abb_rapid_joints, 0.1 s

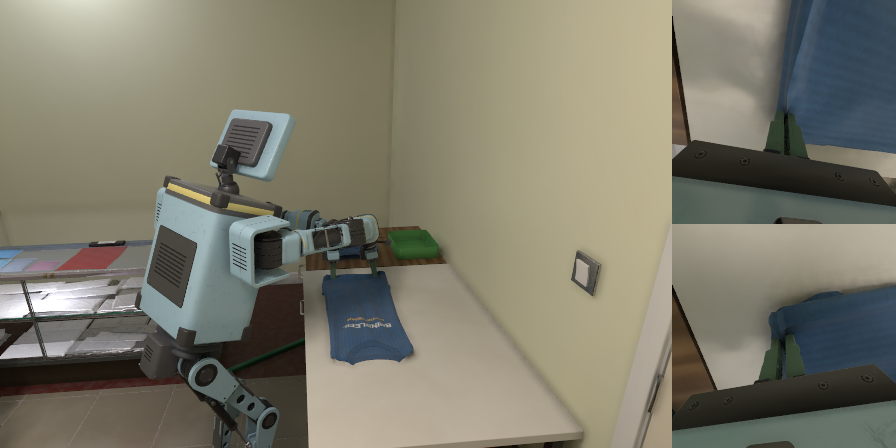R joints 108 11 -110 48 -91 71 81, 663 -166 44, 13 -15 -98, -64 -76 4, 7. L joints 99 0 -90 64 80 -82 24, 525 -50 45, -3 -4 -100, -65 -76 5, 4. Torso joints 440. Base. Camera -629 -1207 875, 67 66 -34, 70 -72 -1
T_ROB_R: MoveAbsJ [108.4,10.5,-110.4,48.4,-91.0,71.2,80.7], vmax, fine, tool0;
T_ROB_R: g_MoveTo 6.9;
T_ROB_L: MoveAbsJ [98.6,-0.1,-90.4,64.1,79.7,-82.2,24.5], vmax, fine, tool0;
T_ROB_L: g_MoveTo 3.8;
Set_torso [440.2];
Set_base [0.0,0.0,0.0];

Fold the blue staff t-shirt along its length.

T_ROB_R: MoveAbsJ [107.1,8.6,-110.4,45.6,-91.9,69.1,80.6], vmax, fine, tool0;
T_ROB_R: g_MoveTo 7.7;
T_ROB_L: MoveAbsJ [98.1,-0.1,-91.1,62.6,78.7,-81.7,23.2], vmax, fine, tool0;
T_ROB_L: g_MoveTo 1.1;
Set_base [0.1,0.0,0.0];
